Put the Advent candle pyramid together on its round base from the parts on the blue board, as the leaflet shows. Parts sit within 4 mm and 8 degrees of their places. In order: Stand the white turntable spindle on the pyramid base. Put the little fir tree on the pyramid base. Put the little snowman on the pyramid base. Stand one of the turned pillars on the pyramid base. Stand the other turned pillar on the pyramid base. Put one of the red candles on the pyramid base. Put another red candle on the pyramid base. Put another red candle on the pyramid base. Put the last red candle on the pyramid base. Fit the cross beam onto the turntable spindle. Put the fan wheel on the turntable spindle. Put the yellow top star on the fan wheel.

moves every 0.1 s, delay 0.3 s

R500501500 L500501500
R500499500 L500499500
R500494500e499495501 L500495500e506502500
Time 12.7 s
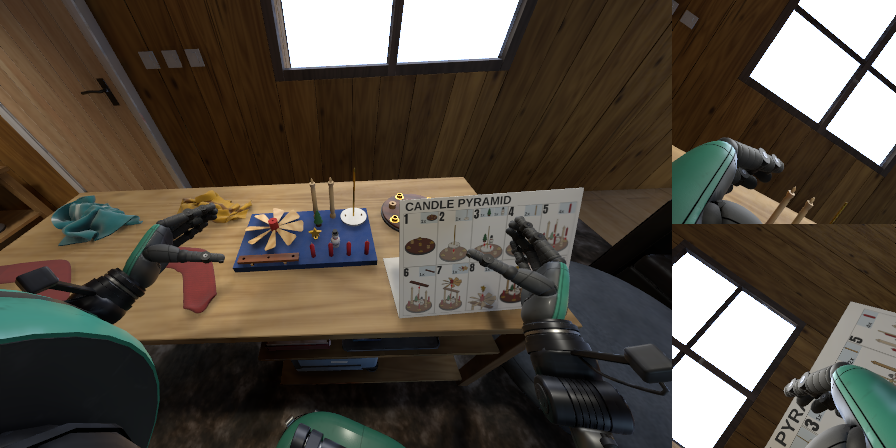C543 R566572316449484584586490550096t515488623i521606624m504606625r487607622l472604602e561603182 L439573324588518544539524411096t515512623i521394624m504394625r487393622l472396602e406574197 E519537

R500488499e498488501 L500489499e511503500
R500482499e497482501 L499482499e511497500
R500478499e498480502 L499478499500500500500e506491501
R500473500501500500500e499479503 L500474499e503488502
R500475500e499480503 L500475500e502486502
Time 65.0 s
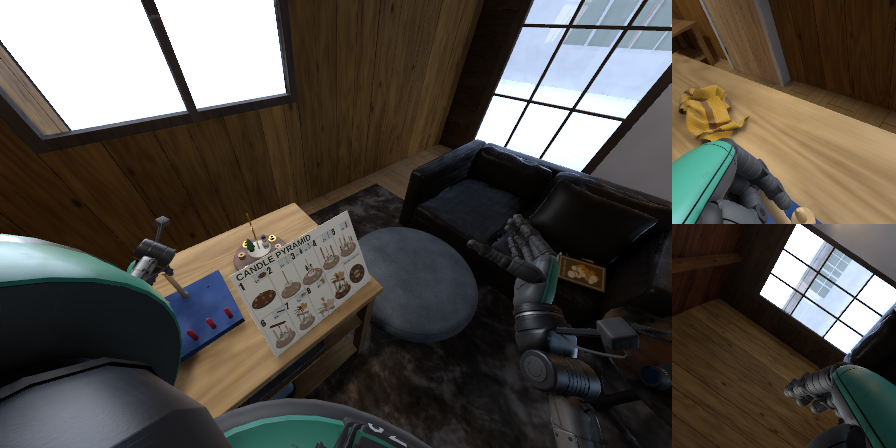C543 R575574325453484587588490546096t515488623i521606624m504606625r487607622l472604602e559606192 L363647351493594535599501517017t515476624i515431626m506456574r490460567l478461560e403593253 E522543

L500506502
L500503501i500506500
Lt500496500i501506500
Lt500496500i501506500
Lt500496500i501506500
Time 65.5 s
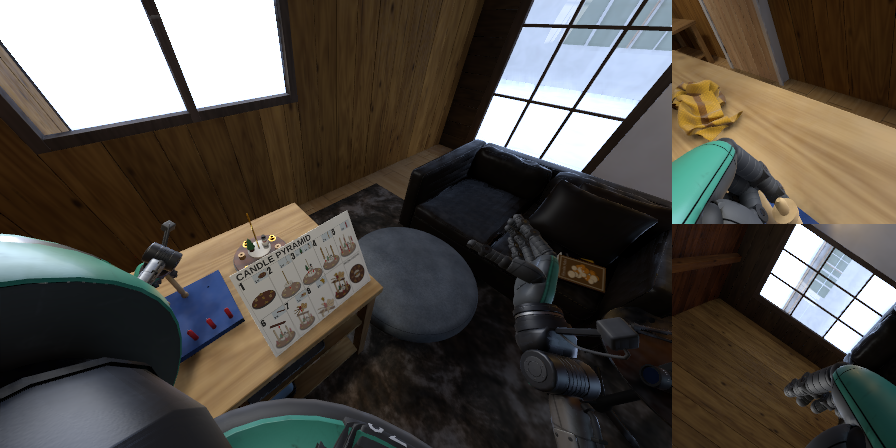C543 R575574325453484587588490546096t515488623i521606624m504606625r487607622l472604602e559606192 L363652353493594535599501516010t515471624i515435626m506456574r490460567l478461560e404594256 E522543

Lt500498499i500504499
Lt500493498i501509497m500500498r500500498l500500498
Lt501487496i502513495m500500497r500500497l501500497
Lt501485495i502513495m500500497r500500497
Lt501484495i502514495m500500497r500500497l501499497
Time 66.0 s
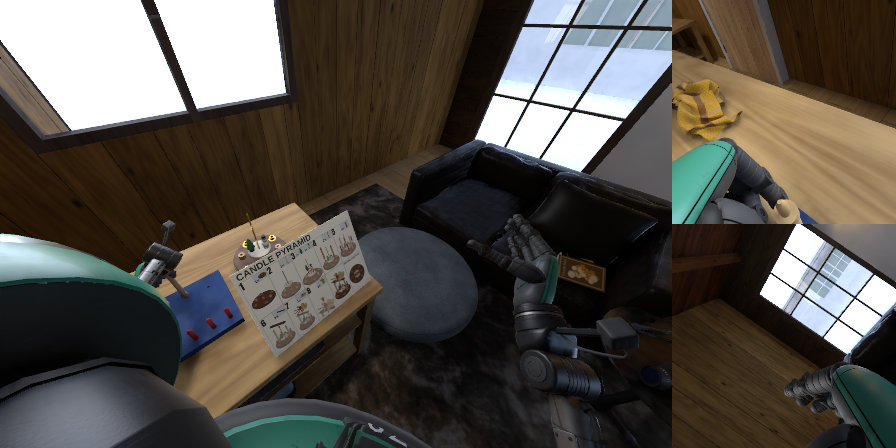C543 R575574325453484587588490546096t515488623i521606624m504606625r487607622l472604602e559606192 L363652353493594535599501517005t515469625i516441626m506456574r490460566l478461560e404594257 E522543

L500495500m500500497r500500497
L500487500m500500497r500500497l500500498
L503479503500501500500m500500497r500500497l500500498e492493497
L506475508
L515476518500502500500t502485496m500500497r500499497l500499498
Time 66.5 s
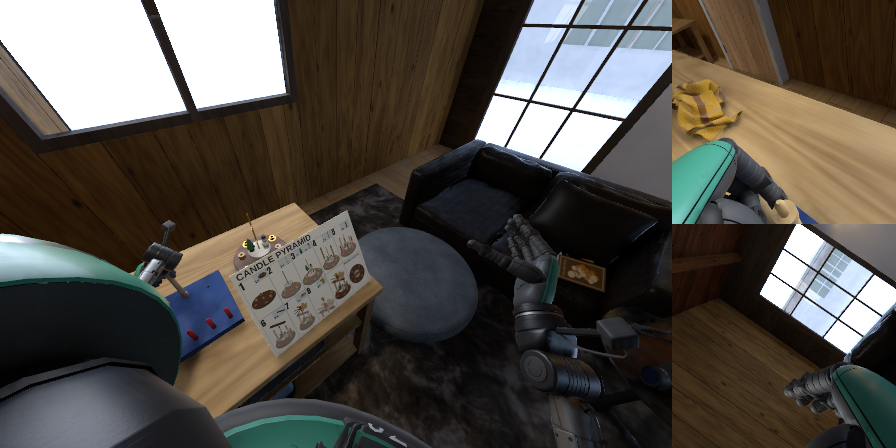C543 R575574325453484587588490546096t515488623i521606624m504606625r487607622l472604602e559606192 L363652353493594535599501517004t515468624i516442626m507456570r490460562l479460556e404594256 E522543

L525480530500502500500
L533485538500502500500m500500497r500499498l500499498
L535489541500502500500e509499537
L536492542500503500500m500499498r500499499e512497538
L536495542500503500500e516497539
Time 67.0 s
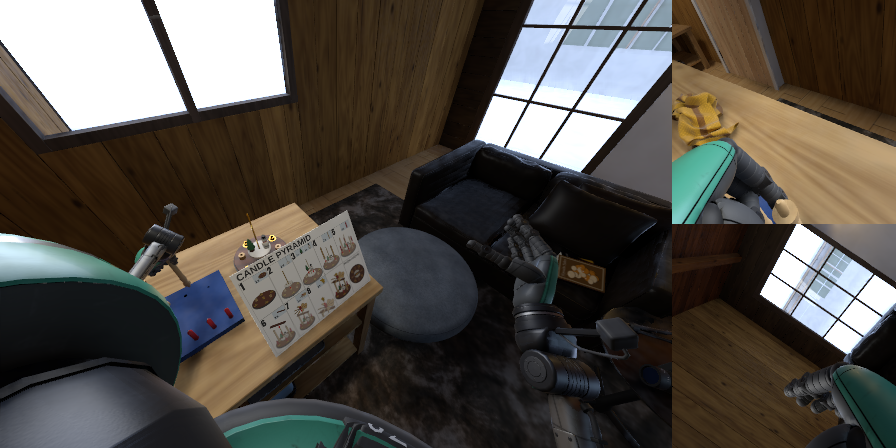C543 R575574325453484587588490546096t515488623i521606624m504606625r487607622l472604602e559606193 L371639362494593535599501514004t515467624i516442626m507456566r490459558l478459553e405592264 E522543

L536497541500503499500
L536500541m500500499r499499499l500499499
L534503539500503500500
L531508535
L522512525501502500500
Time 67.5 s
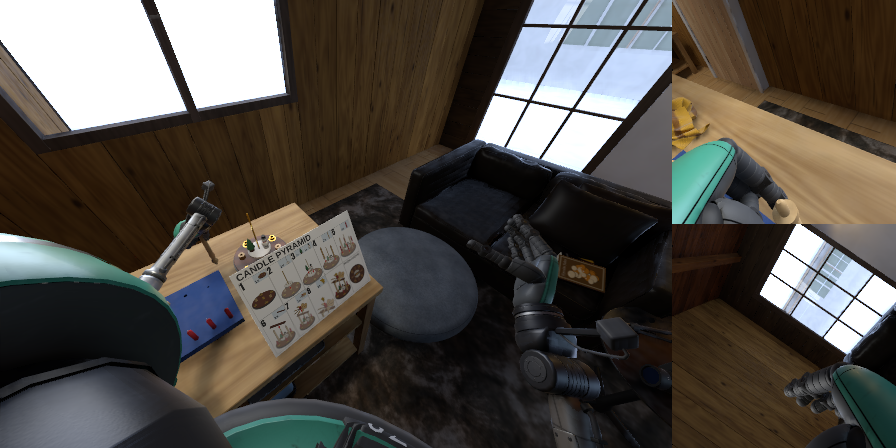C543 R575574325453484587588490546096t515488623i521606624m504606625r487607622l472604602e559606192 L389636383496594535600501510004t515467624i516442626m507455564r490458557l478459551e414591285 E522543

L512515513
L504513504501501500500
L501507501
hold
hold
